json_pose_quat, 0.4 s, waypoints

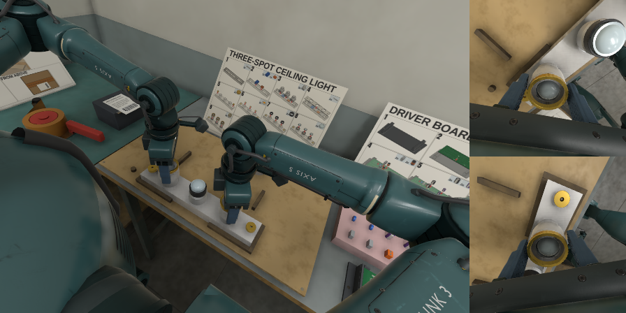R 353 -96 78, 0 0 -100, -84 -55 0, 60. L 355 94 79, 0 0 -100, -83 -55 0, 60. Base. Camera 87 -194 512, 66 28 -70, 49 -86 13
{"right": {"position": [0.353, -0.096, 0.078], "rotation": [0.000, -0.880, 0.475, -0.003], "gripper": 0.060}, "left": {"position": [0.355, 0.094, 0.079], "rotation": [0.000, -0.881, 0.472, -0.001], "gripper": 0.060}, "base": [0.000, 0.000, 0.000]}

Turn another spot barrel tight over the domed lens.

{"right": {"position": [0.353, -0.096, 0.077], "rotation": [0.001, -0.995, 0.099, -0.002]}, "left": {"position": [0.354, 0.094, 0.079], "rotation": [0.001, -0.995, 0.100, -0.001]}}
